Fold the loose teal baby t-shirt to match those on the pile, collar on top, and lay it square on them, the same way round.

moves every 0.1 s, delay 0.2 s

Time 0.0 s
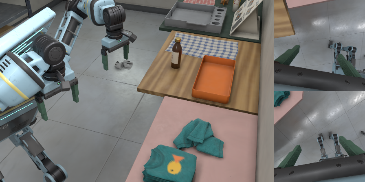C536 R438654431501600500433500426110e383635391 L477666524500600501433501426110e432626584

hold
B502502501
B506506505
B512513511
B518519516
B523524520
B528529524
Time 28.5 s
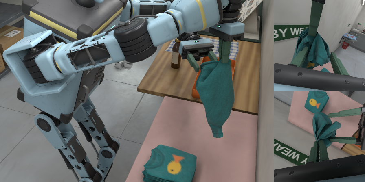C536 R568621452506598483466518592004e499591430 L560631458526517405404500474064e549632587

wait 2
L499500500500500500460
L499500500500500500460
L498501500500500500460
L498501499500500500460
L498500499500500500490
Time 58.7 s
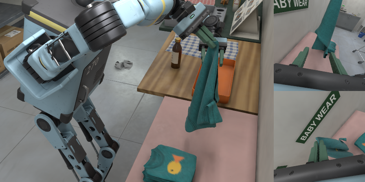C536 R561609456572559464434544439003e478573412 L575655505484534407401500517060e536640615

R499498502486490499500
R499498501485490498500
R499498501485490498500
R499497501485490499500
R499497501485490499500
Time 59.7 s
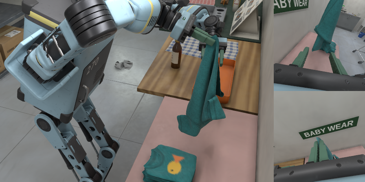C536 R560606458589535471468503405003e473570410 L575655505484534407401500517060e536640615

R498497502501482496500
R498498502501482495500
R499497502501482495500
R499497502501482496500
R498497503501482496500
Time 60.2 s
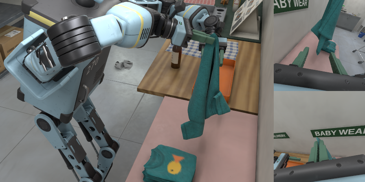C536 R559605458596526501500503400003e465575397 L575655505484534407401500517060e536640615

R497497503501482495500
R497497503501482495500
R498497502502482496500
R498497502502482496500e491521485
R497497502501482495500
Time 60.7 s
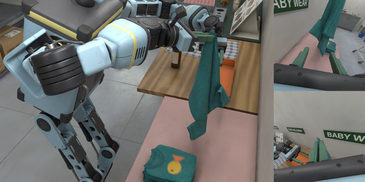C536 R558604460593518533533503406003e458586385 L575655505484534407401500517060e536640615

R497497503501482495500e495515491
R497496503501482496500
R498497502501486496500
R499498502501490497500
R499499501
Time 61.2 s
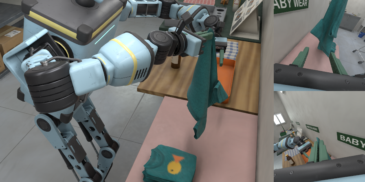C536 R556602461578510562562501422003e454593379 L575655505484534407401500517060e536640615

R499499501500498500500
hold
R500500500
hold
hold
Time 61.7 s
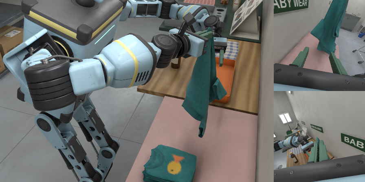C536 R556601462574509567567500426003e454592380 L575655505484534407401500517060e536640615

hold
hold
hold
hold
hold
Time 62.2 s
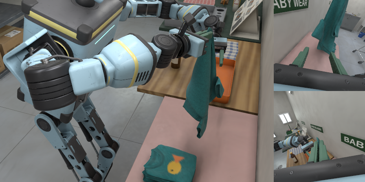C536 R556602461574509567567500426003e454592380 L575655505484534407401500517060e536640615

hold
hold
hold
hold
hold
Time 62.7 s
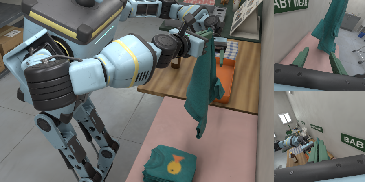C536 R556602461574509567567500426003e454592380 L575655505484534407401500517060e536640615

hold
hold
hold
hold
L497502498497501501530
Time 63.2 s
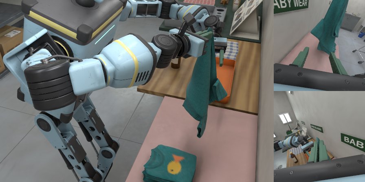C536 R556602461574509567567500426003e454592380 L575655505484534407401500517060e536640615

L494504495494501501500
L491507492490502502500
L489507491487503503500
L488509490486502503500e493531494
L487508489486502503500e491536491
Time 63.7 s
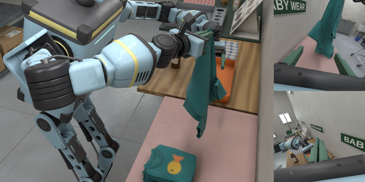C536 R556602461574509567567500426003e454592380 L572657502481523405402500520090e535645615

L487508490486503503500e489538488
L488507490486503503500e488537486
L490507492489502503500e489531487
L493505495492501502500e490522490
L497502498
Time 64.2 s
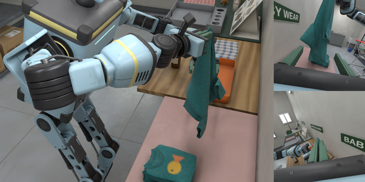C536 R556602461574509567567500426003e454592380 L566662497475497403403500525090e530663609

hold
hold
hold
L500500499499500500500
hold
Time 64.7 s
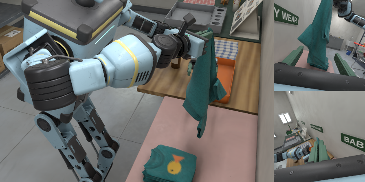C536 R556602462574509567567500426003e454592380 L564663496475492404403500525090e527669607

hold
hold
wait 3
L498494497501503500460e504500494
L497488494501507500460e508501486
L497484490502511499461e513500478
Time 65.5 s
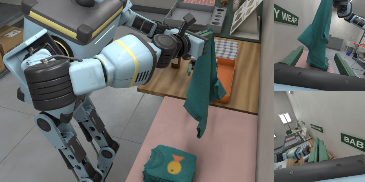C536 R556602462574509567567500426003e454592380 L564663496474491404403500526088e527670606

L496482486502514499500e517497471
L495482484502515499500e519492468
L493486483502515499500
L493492483502512499500
L492496482501509499500
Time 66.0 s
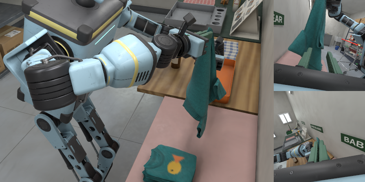C536 R556601462574509567567500426003e454592380 L562654489452495412412500548042e534668594

L489497482
L487498482500501500500
L488499485
L492500489
L496500494
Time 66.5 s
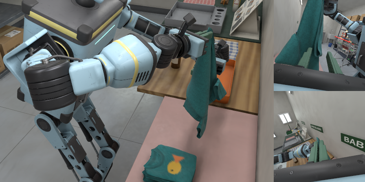C536 R556602461574509567567500426003e454592380 L556652479443496418418500557042e539666582

L498500498
hold
hold
hold
hold
hold
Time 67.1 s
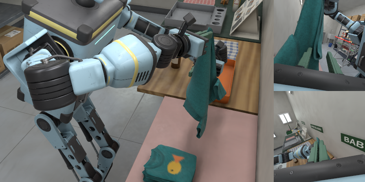C536 R556602461574509567567500426003e454592380 L555652477443496418418500557042e538667581

L500500499500500500460
L500500498500500500460
L500500498500500500460
L499500498500500500473
L499500498
hold
L500500499
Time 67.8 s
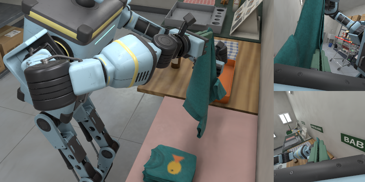C536 R556602461574509567567500426003e454592380 L554652476443496418418500557003e538667580

hold
hold
hold
hold
hold
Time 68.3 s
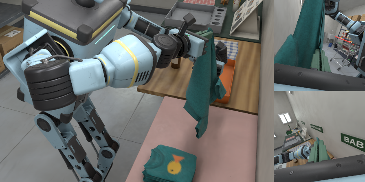C536 R556602461574509567567500426003e454592380 L554652476443496418418500557003e539667580

hold
hold
hold
hold
hold
hold
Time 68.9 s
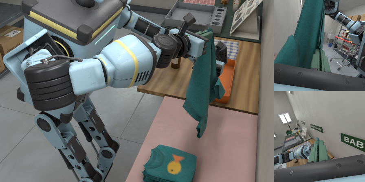C536 R556602461574509567567500426003e454592380 L554652476443496418418500557003e539667580

hold
hold
R501501500500503501500 L502499503502499499500
R501502499499507503500 L504497507503497498500e503491512
R501503498499512505500e502503500 L506495510505496497500
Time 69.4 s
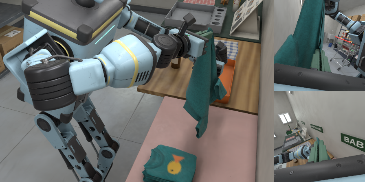C536 R556602461574509567567500426003e454592380 L554652476443497418418500557003e539667580

R502503498499515507500 L507495513506495496500
R503505497499517508500 L508495513507495495500
R503502497499517507500 L509493513506495495500
R503504497499517507500 L509494513506495495500
R503504498498517507500 L509494512507494495500
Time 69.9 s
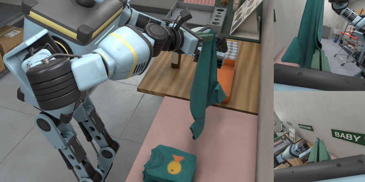C536 R557603460587519545545505411003e455592380 L558649482451510414413501550003e540661588

R503503497498517507500 L509494512507494496500
R503503497499517507500 L509494512507495496500
R503504497499517507500 L509494510507495495500
R503504497499517508500e513478523 L508493510507494495500
R503504498499517508500e513477526 L508494510507494495500
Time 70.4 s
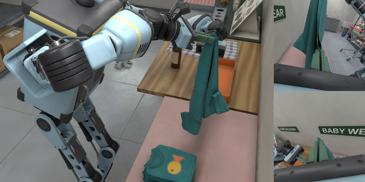C536 R559605459593532516514507401003e461585387 L563645488461525411409503541003e541654597

R503504498498517507500 L508493509506495495500
R504505498498517507500 L509493508506495495500
R504503498499517507500 L508493507507494496500
R503503498499517507500 L508493507507494496500
R503504498499517507500 L508493507507495495500e501482506
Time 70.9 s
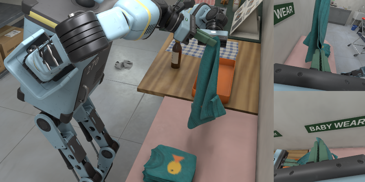C536 R561607457588545486482505402003e469575400 L568642493474539412405507531003e542646602

R504504499502516505500 L507493506507495494500
R504503499506514503500 L508492505507495493500
R504505498510513501500 L508493504507495493500
R504504498513512499500 L507492504507496493500
R504504498514512498500 L507493504508496492500
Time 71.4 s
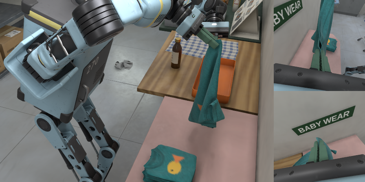C536 R563609457576554465454507412003e477571413 L572638497487553416404513523003e543637605

R504503498514512497500 L508492504508496492500
R504504499513511497500 L508492504507496492500
R505504499514511498500 L508493503507495492500
R505504499514512498500 L508492503507495492500
R505504498514512498500 L508492503507496492500
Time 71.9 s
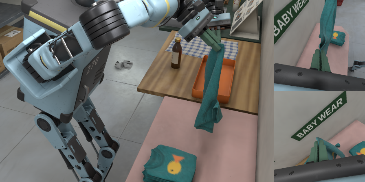C536 R565612456570561463437530429003e480573414 L576634499502565424405525518003e544630604

R505504498514511498500 L508492503507496492500
R505504499514511498500 L509492502508496492500
R505504499514512497500 L509492502508496492500
R505504499514512497500 L508492502507496492500
R505504499514511498500 L508491502507496492500
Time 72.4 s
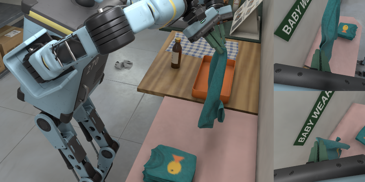C536 R568614455565568466425549455003e483577414 L581629500518573434408536515003e545623602

R505504499514511498500e502503500 L509491501508496492500
R505504498514512498500 L509491500508496491500e502485492
R505504499514512498500 L508492500507495491500e501485493
R505503500514512497500 L508491501507495492500
R506504499513511497500 L509492500507496493500
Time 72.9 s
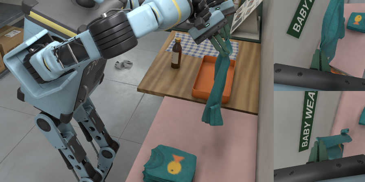C536 R571616454561574471421560488003e485580414 L586625501535577447414548514003e547616597

R506505499513511498500 L509491499507496492500
R505504499514511498500 L508491498507496492500
R504503499511509498500 L506493498506497493500
R503502499508507499500 L504495499504498495500
R502501500 L503498499
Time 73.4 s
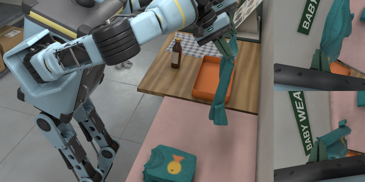C536 R574618454559578478424562520003e487583413 L590620501549578461420558514003e547609591

L502499500501499499500
hold
L499499500500500500500
hold
hold
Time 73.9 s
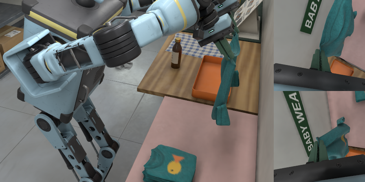C536 R574619454558579479426562526003e487585413 L591619501553577464422560515003e548607589

hold
hold
hold
hold
hold
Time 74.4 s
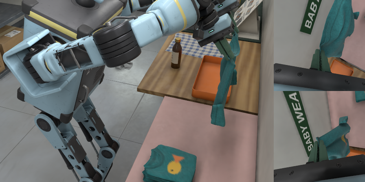C536 R574619454558579479426562526003e487585413 L591619501552577464422560515003e548607589

hold
hold
hold
hold
hold
